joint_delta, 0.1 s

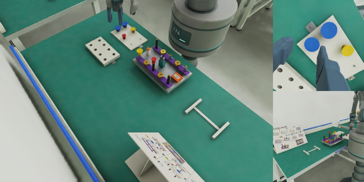R joints 44 41 120 0 19 -81, 362 -319 899, 0 0 -100, -59 80 0, 52. Torso joints 281. Base. Camera 872 548 1652, -31 -45 -84, -79 61 -3

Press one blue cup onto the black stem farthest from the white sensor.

R500499500500500500500 B500500500
